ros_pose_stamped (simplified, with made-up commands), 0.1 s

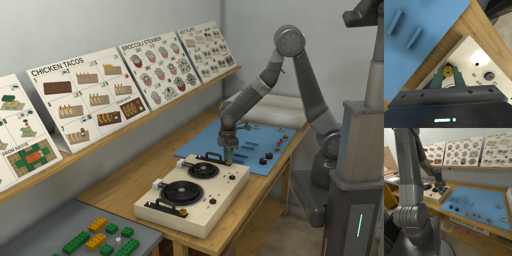R 189 396 82, 0 0 -100, -96 -28 0, 25. Base. Camera -1191 588 830, 92 -3 -39, -4 -100 -3
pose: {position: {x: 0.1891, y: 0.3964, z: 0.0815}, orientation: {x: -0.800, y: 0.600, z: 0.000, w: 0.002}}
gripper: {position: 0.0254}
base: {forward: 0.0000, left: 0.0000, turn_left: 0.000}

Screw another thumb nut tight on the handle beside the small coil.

pose: {position: {x: 0.1890, y: 0.3964, z: 0.0821}, orientation: {x: -0.741, y: 0.671, z: -0.001, w: 0.001}}
gripper: {position: 0.0404}
